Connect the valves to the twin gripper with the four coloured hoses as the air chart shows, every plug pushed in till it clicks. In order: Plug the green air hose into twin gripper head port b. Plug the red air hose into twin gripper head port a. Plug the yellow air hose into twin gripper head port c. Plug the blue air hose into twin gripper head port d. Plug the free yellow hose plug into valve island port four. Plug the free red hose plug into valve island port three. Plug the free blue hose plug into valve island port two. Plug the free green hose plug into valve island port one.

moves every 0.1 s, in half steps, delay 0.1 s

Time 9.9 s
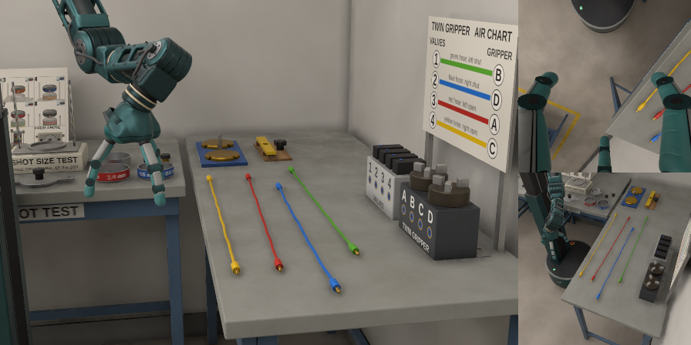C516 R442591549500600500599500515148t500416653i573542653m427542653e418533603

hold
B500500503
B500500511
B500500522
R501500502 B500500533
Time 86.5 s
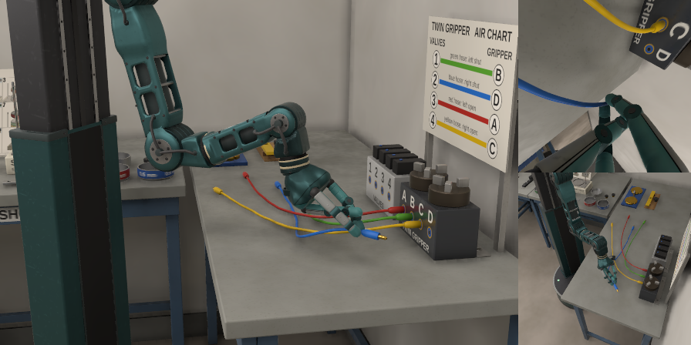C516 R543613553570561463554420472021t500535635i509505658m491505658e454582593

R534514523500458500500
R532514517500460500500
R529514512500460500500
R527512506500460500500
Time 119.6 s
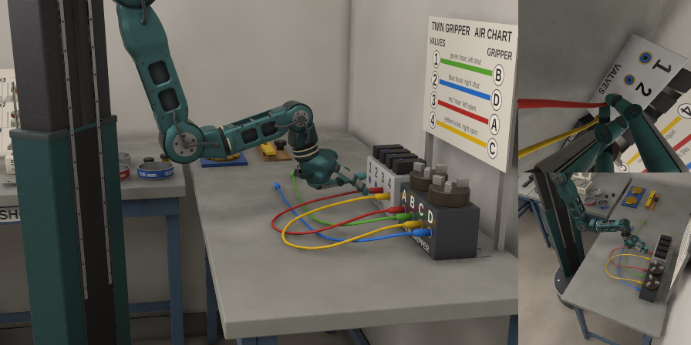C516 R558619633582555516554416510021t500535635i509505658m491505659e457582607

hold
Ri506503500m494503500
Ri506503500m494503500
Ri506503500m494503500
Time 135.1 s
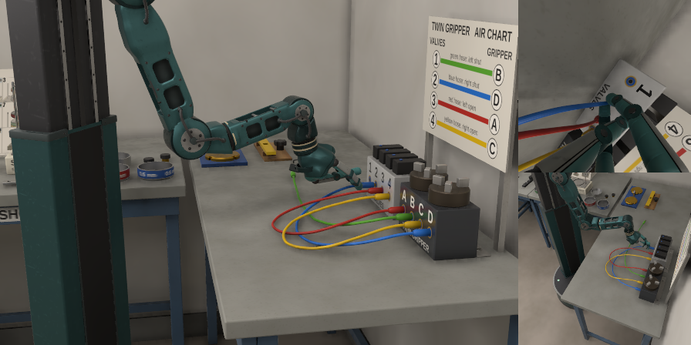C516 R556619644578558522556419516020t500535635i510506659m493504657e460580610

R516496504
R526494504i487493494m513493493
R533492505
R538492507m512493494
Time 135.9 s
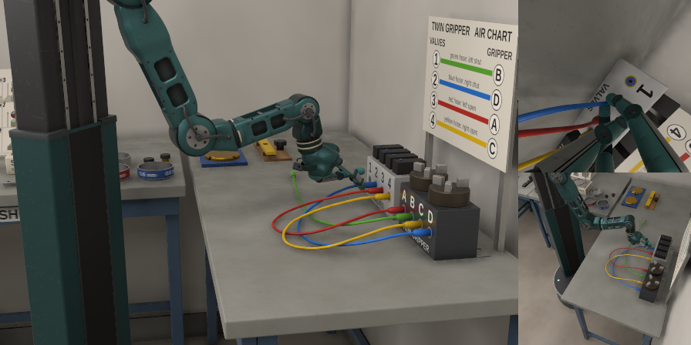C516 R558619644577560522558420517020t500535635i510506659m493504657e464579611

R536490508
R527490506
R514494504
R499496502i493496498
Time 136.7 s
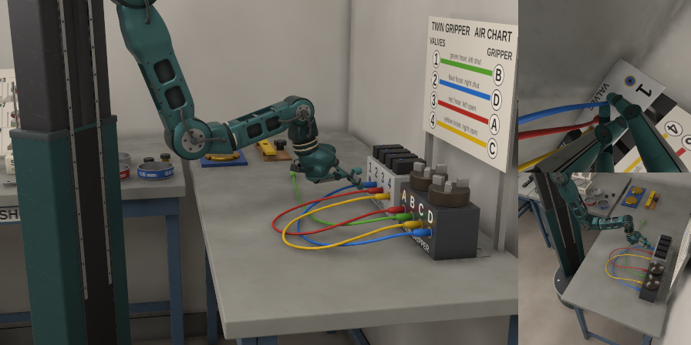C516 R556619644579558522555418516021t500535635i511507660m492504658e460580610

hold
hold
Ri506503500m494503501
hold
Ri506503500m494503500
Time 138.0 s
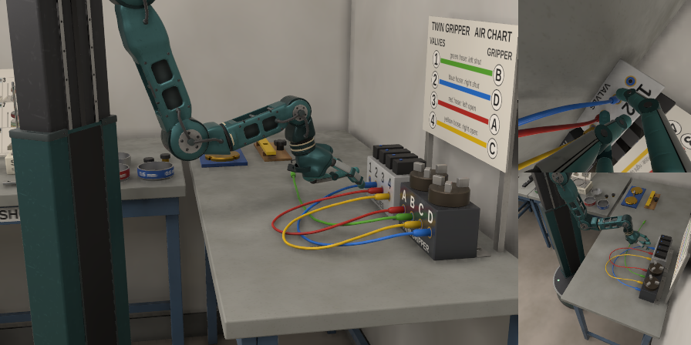C516 R555619644579558522556418516044t500535635i526515658m477513657e459581610

R500500500i497498498m502499498
Ri493496503m505497503
R498494499500494500500i491495505m507496506
R495488497500486500500
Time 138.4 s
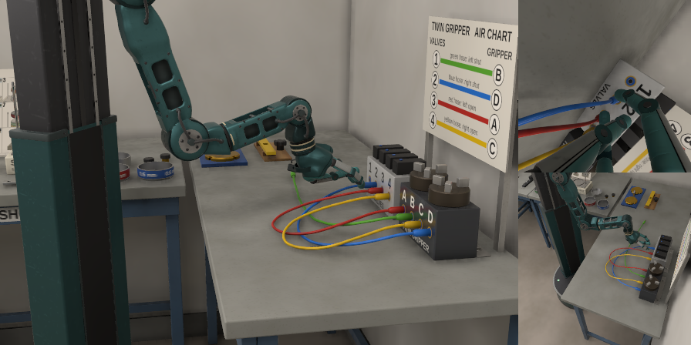C516 R555619644579558522556418516041t500535635i522513659m479512658e459581610

R486478502500476500500
R479470513500468500500
R469468535500464500500
R458476555500462500500
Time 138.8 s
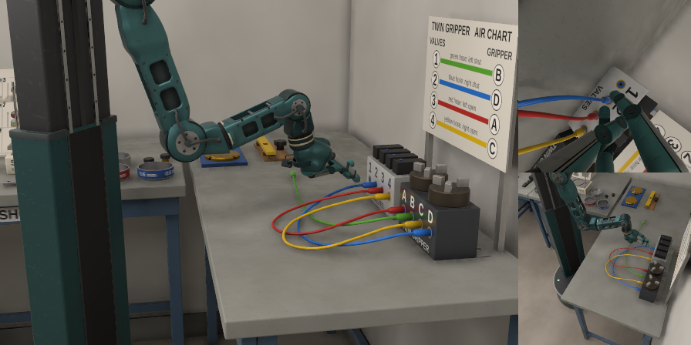C516 R551614646573558536552418526031t500535635i516509662m484509662e458581608

R453486571500462500500
R456492576498462501500
R459498577499462502500
R459502579501460502500
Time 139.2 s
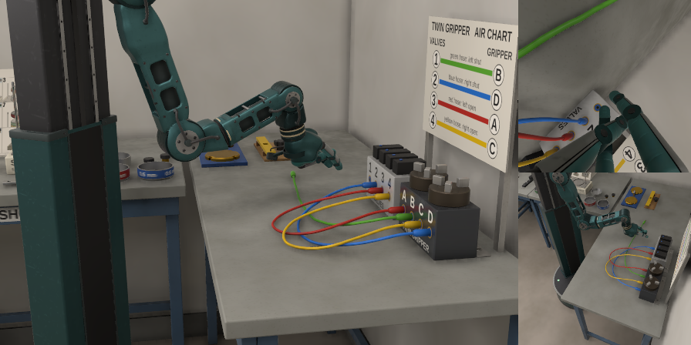C516 R542611661561558554543419540031t500535635i515509661m485509661e457581610

R459506579501460502500
R459506579500462500500
R459508579500462500500
R461510579500462500500
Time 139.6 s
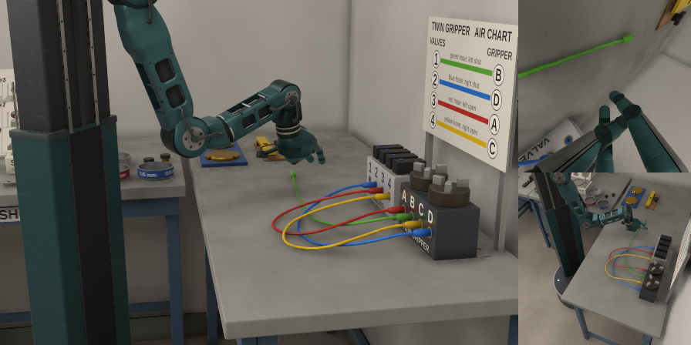C516 R533612678543559568531419550031t500535635i515509661m485509661e458580614

R463514576498462501500
R466516573498462501500
R473516561501464502500
R480514544501468502500
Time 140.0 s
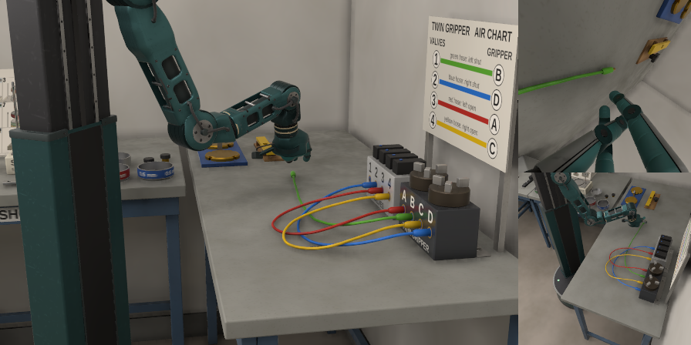C516 R525615694523560577516420558031t500535635i515509661m485509661e462578620

R487510527500476500500
R492506515500484500500
R497504505
hold
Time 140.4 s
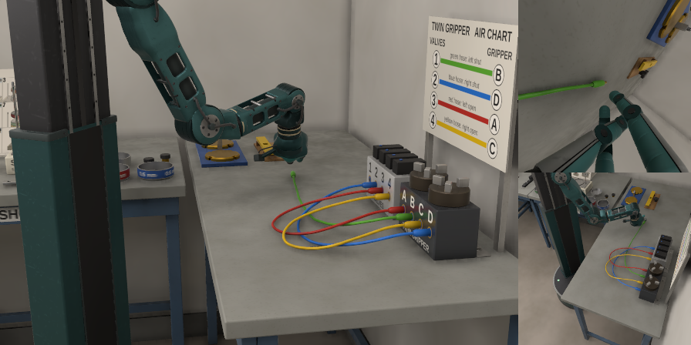C516 R522617699510560580508420559031t500535635i515509661m485509661e465576624

hold
hold
R500508500
R500518500498500501500
R500526500
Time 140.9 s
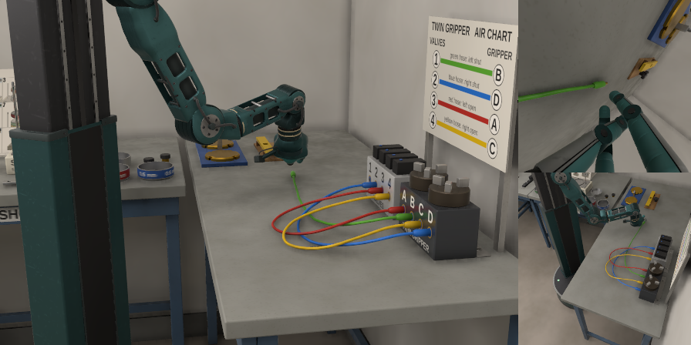C516 R522619699510560580508420559031t500535635i515509661m485509661e466576624

R502528499
R502532499
R500532500
R499528498
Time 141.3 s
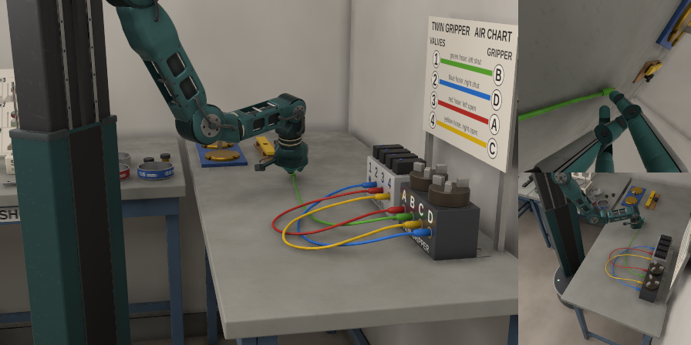C516 R522625699510560579508420560031t500535635i515509661m485509661e466575624

R499522498
R500516500
R500512500
hold
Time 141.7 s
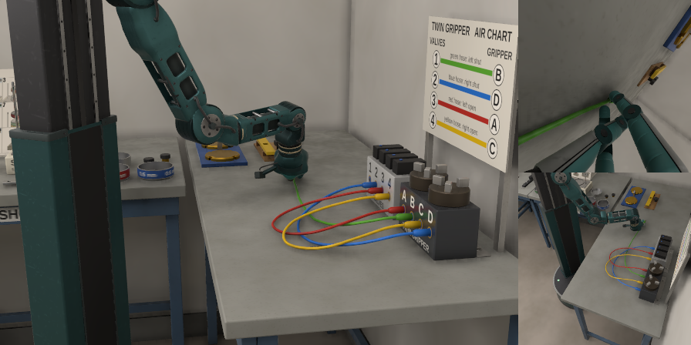C516 R522629699510560579508420560031t500535635i515509661m485509661e466575624

R500502500
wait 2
Ri506503500m494503500
Ri500500499m500500499
Ri490494496m510494496
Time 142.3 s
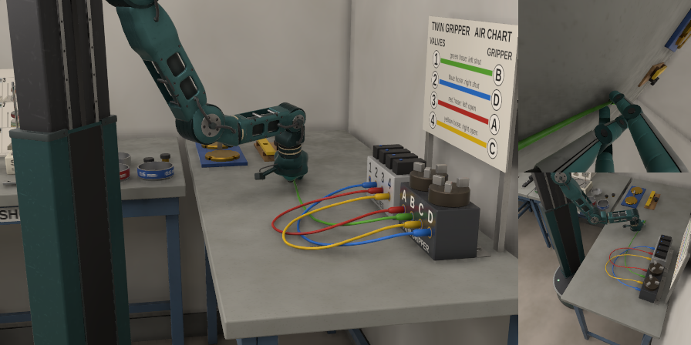C516 R522630699510560579508420560032t500535635i516509661m484509661e466575624

Ri486492495m514492495
Ri486492494m514492494
Ri489494495m513492494
Rm513492493
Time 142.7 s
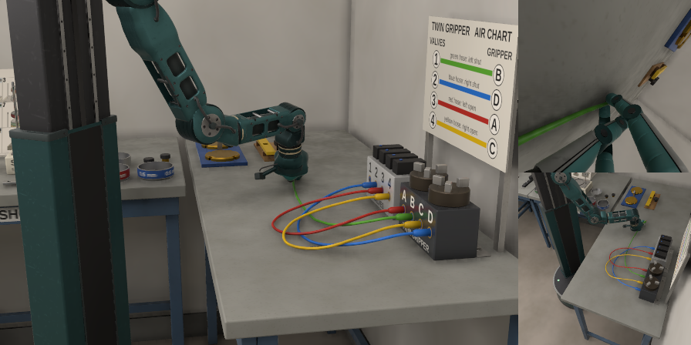C516 R522630699510560579508420560022t500535635i510506659m490506659e466575624

Ri487492493
Ri489493494
Ri488493494
Ri487492493
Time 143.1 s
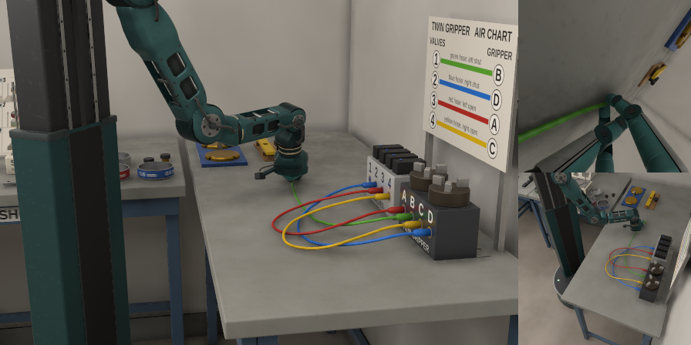C516 R522630699510560579508420560021t500535635i509505658m491505658e466575624

hold
hold
hold
R498496499500506500500
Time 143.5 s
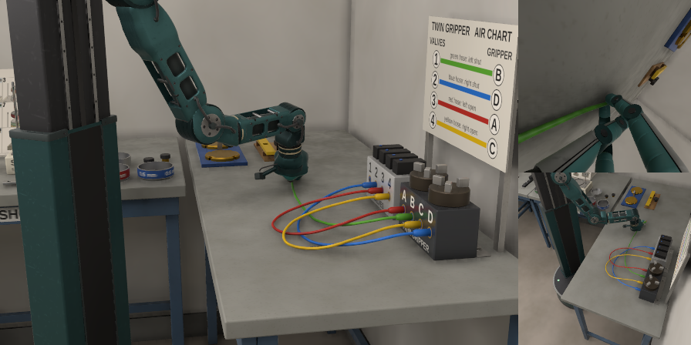C516 R522630699510560579508420560021t500535635i509505658m491505658e466575624

R498490499500514500500
R497476497499524498500
R497462490499534498500
R500450473500540500500
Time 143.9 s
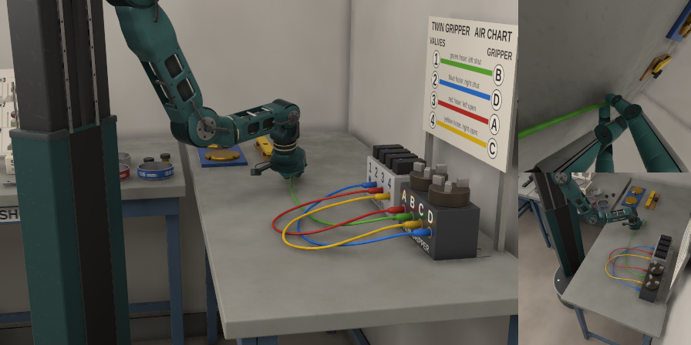C516 R522626699520561577515420559021t500535635i509505658m491505658e463577623

R507446456500540500500
R515452439500540500500
R520462429500540500500
R524474422502540499500
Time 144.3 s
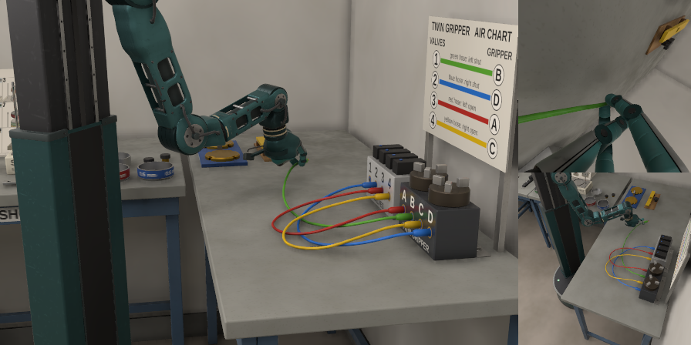C516 R525616688542561568531421552021t500535635i509505658m491505658e457580618

R526482421502540499500
R527492418500540500500
R530500420500540500500
R533508423500540500500
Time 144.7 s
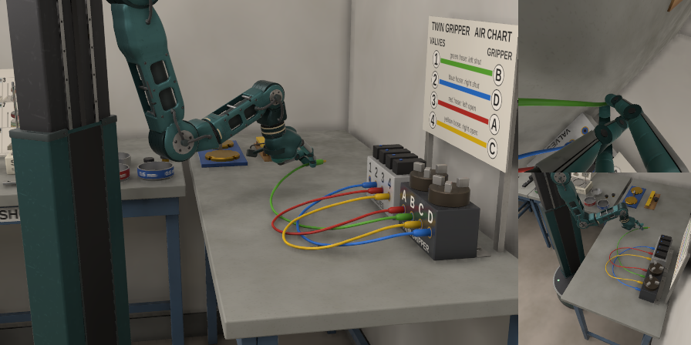C516 R530613671559560553545420541021t500535635i509505658m491505658e452582612

R537514428500542500500
R539518442500542500500
R538522459500540500500
R535518479498538501500
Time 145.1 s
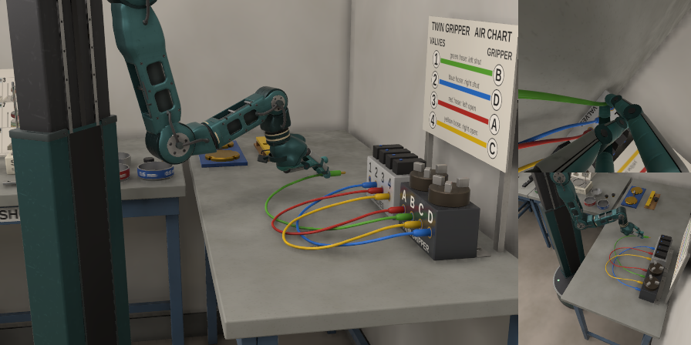C516 R538616657572560534555420526020t500535635i508505658m491505658e451583609

R529514493498534501500
R520508502500524500500
R511506503500516500500
hold
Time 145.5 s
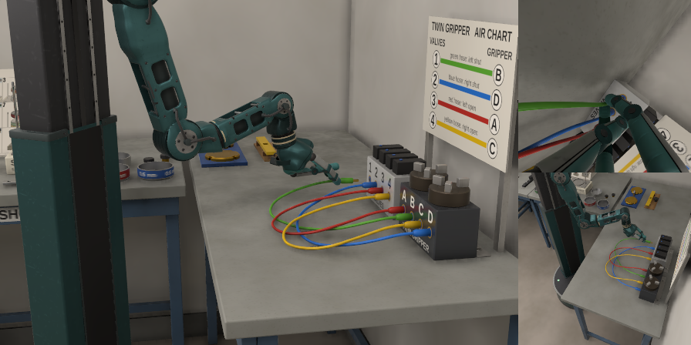C516 R544619655577561518559421514020t500535635i508505658m491505658e454582612

hold
hold
hold
R508500500501498496500
R515500500502498493500
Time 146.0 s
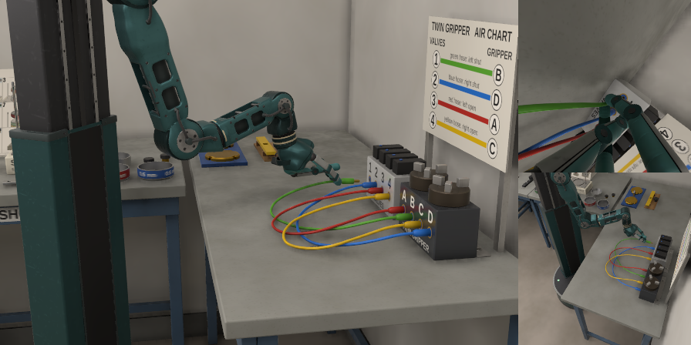C516 R544619655578561516559420513020t500535635i508505658m491505658e455581613

R517502501500498494500
R517500501500498494500
R518500503501498496500
R516500504501498498500
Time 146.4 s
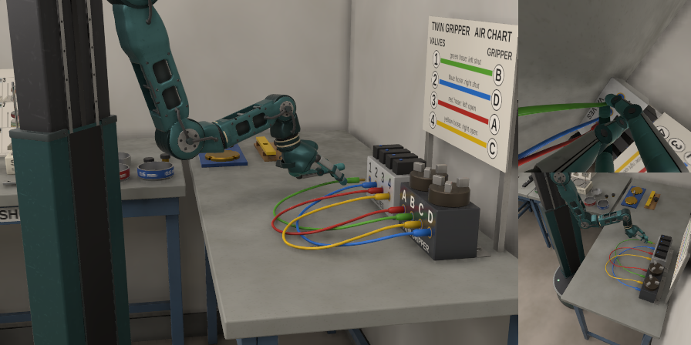C516 R548619655581557518555418513020t500535635i508505658m491505658e455581613

R516500504
R513500502
R513498502
R515498502
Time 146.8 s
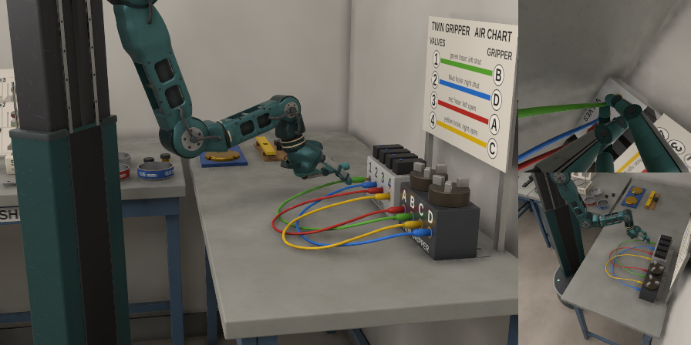C516 R551619656581556519554417513020t500535635i508505658m491505658e458580614

R517498501
R520498502
R518498503
hold
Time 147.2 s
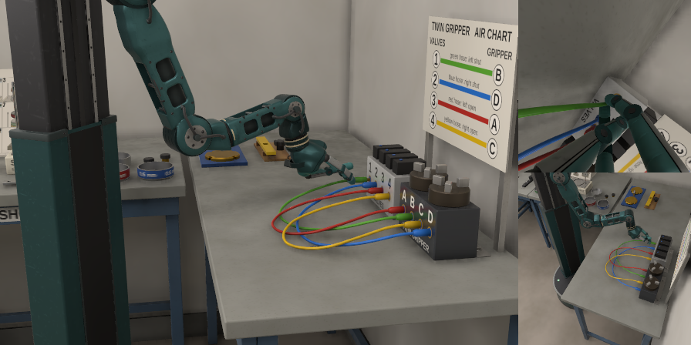C516 R553619656581556519555417513020t500535635i508505658m491505658e460580615

hold
hold
R518496503
R528494504
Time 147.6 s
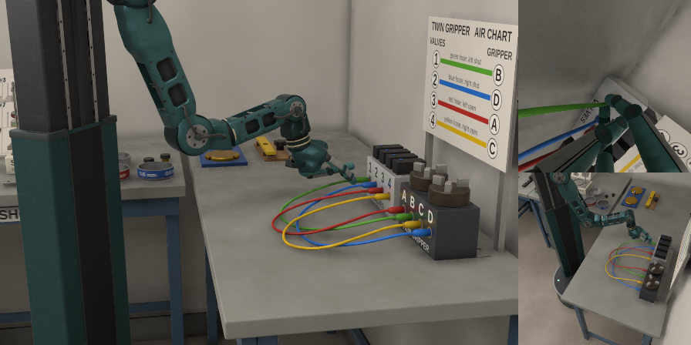C516 R554619656580557519555418514020t500535635i508505658m491505658e460579615

R533492505
R537492505
R542492506
R540490507
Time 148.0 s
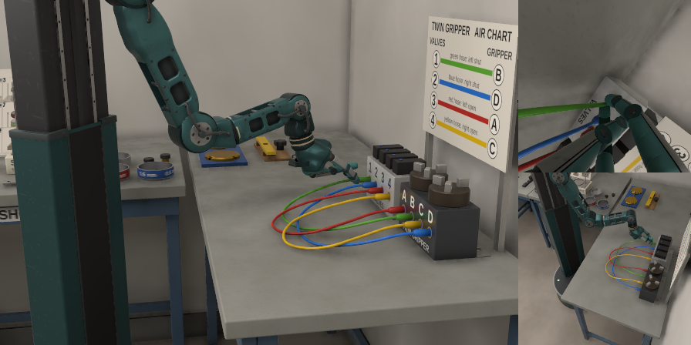C516 R556619656579558519556418514020t500535635i508505658m491505658e463578616

R542488506i490494496
hold
R535490506
R527492506
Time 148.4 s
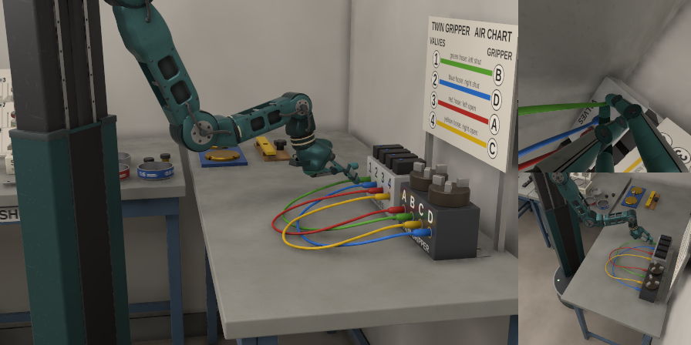C516 R556619656579559519557419515020t500535635i509505658m492505658e464578617

R513494502
R498496501
R487498500
R480500498
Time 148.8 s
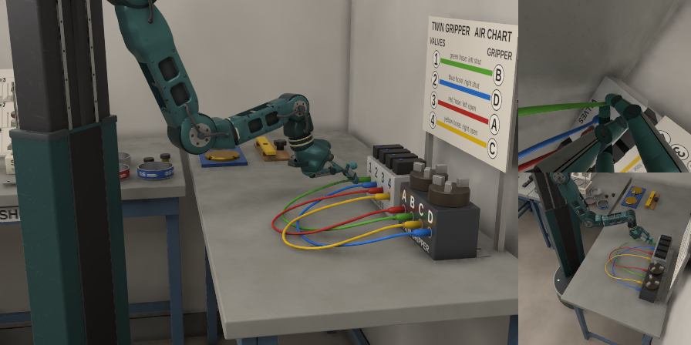C516 R555619656580557519555418514020t500535635i509505658m492505658e462579615

R482500497
hold
hold
hold
Ri506503501m494503500
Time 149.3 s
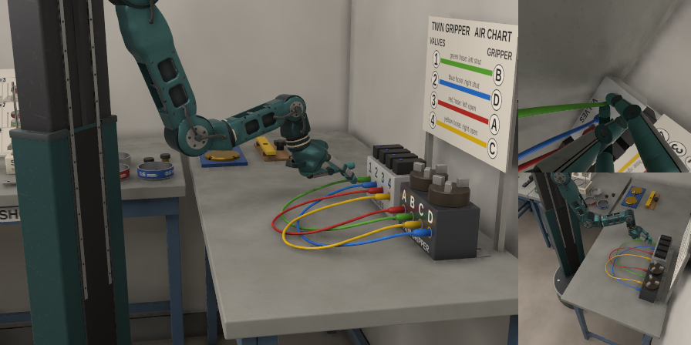C516 R554619656581556519554417513021t500535635i510506659m491505658e460580615

hold
Ri506503500m494503500
Ri506503500m494503500
Ri506503500m494503500
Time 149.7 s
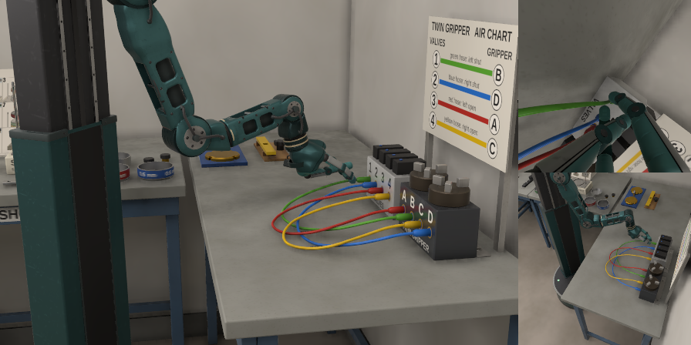C516 R552619656581556519554417513029t500535635i515509659m486508658e459580614

Ri506503500m494503500
Ri506503500m494503499
Ri506503499m494503499
Ri506503499
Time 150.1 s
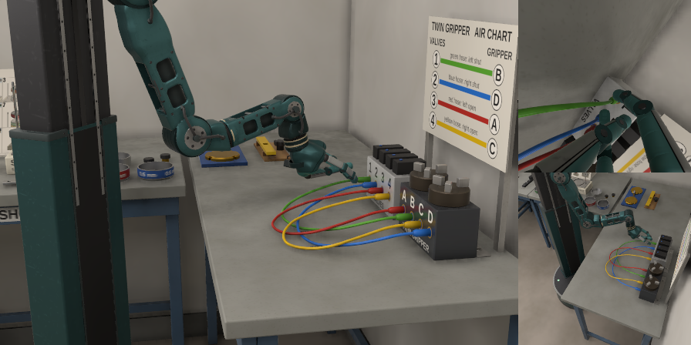C516 R553619656581556519554417513039t500535635i522513659m480512657e459580614

Rm499501498
Ri501501498m501499498
Ri499499498m503499498
Ri493496503m505497504
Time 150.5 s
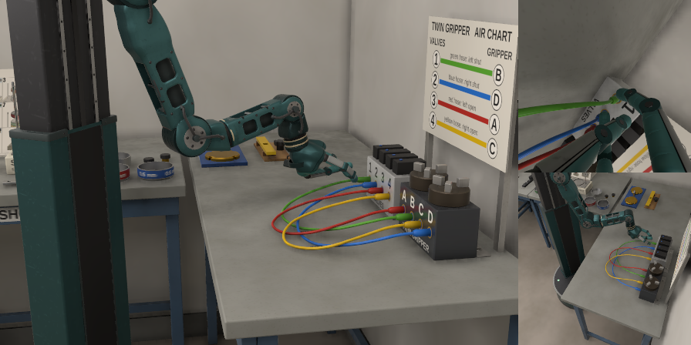C516 R553619656581556519554417513043t500535635i525515657m478513655e459580614

R498494499i492495504m506497506
R491482499501502502500
R476462497499506504500
R463444497499508504500i495497500m504498500
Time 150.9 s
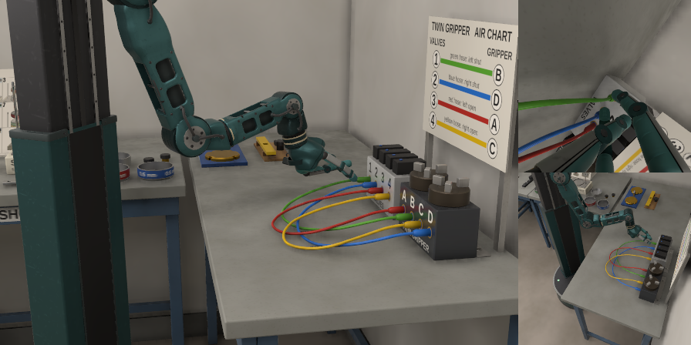C516 R551617656580557518555418513034t500535635i518511661m483510661e459580614

R452440494499510504500i495497500m503498500
R450448494499508504500i497499500m502499500
R463466497499506504500i500500501m500500501
R480480498
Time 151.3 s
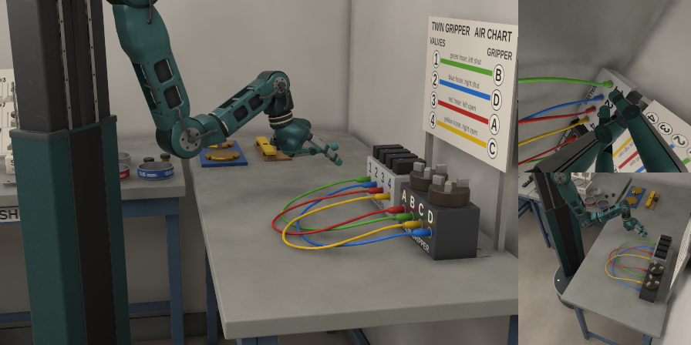C516 R542605655579559513559420510029t500535635i514508661m486508661e456581614

R493492498
Ri501500500
Ri502501500
hold
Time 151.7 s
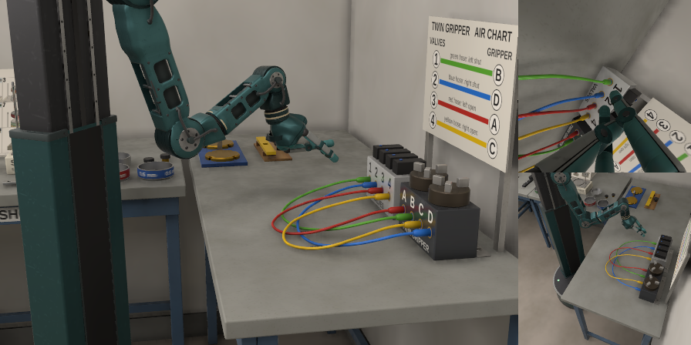C516 R540604654579560512559420509031t500535635i515509662m485509662e455581614

Ri502501500
hold
hold
Ri504502501
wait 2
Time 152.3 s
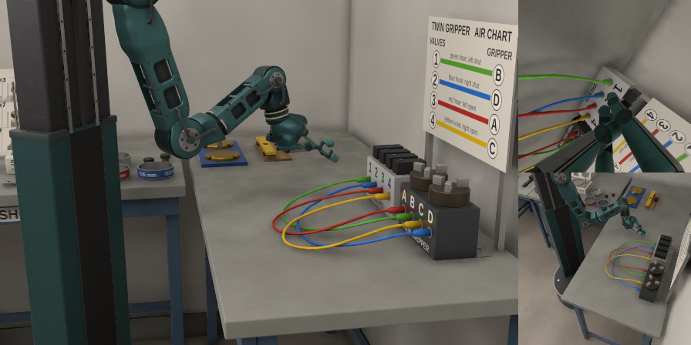C516 R540604654579560512559420509028t500535635i512507661m485509662e455581614

Ri505503501
hold
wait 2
Ri504502501
hold
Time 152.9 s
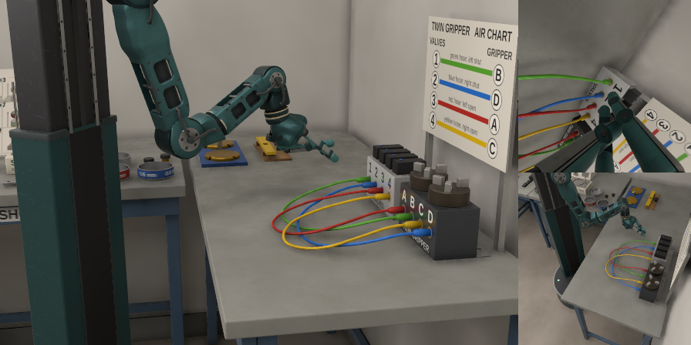C516 R540604654579560512559420509029t500535635i513507661m485509662e455581614

hold
Ri503502501
Ri503502500
Ri502501500
Ri499499499
done
